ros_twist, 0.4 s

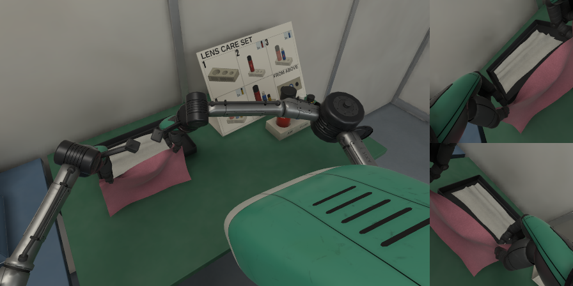R 628 10 120, 0 1 -100, 98 19 0, 0, tips 16 43 121, 16 58 123, 7 45 62, -10 43 56, -22 42 51. L 626 202 123, 0 1 -100, -98 19 0, 0, tips 16 -38 123, 17 -52 124, 7 -45 62, -10 -43 56, -22 -42 51. Base. Camera 84 191 707, 61 -35 -71, -53 -85 -3

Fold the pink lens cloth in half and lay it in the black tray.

right_twist: {linear: {x: 0.188, y: -0.068, z: -0.032}, angular: {x: -0.01, y: -0.24, z: -0.02}}
right_gripper: {position: 0.000}
right_thumb: {thumb_x: 0.000, thumb_y: 0.000, thumb_z: 0.000}
right_index: {index_x: 0.000, index_y: 0.000, index_z: 0.000}
right_middle: {middle_x: 0.000, middle_y: 0.000, middle_z: 0.000}
right_ring: {ring_x: 0.000, ring_y: 0.000, ring_z: 0.000}
right_little: {little_x: 0.000, little_y: 0.000, little_z: 0.000}
left_twist: {linear: {x: 0.191, y: -0.066, z: -0.029}, angular: {x: 0.01, y: -0.24, z: -0.01}}
left_gripper: {position: 0.000}
left_thumb: {thumb_x: 0.000, thumb_y: 0.000, thumb_z: 0.000}
left_index: {index_x: 0.000, index_y: 0.000, index_z: 0.000}
left_middle: {middle_x: 0.000, middle_y: 0.000, middle_z: 0.000}
left_ring: {ring_x: 0.000, ring_y: 0.000, ring_z: 0.000}
left_little: {little_x: 0.000, little_y: 0.000, little_z: 0.000}
cmd_vel: {linear: {x: 0.000, y: 0.000}, angular: {z: 0.000}}
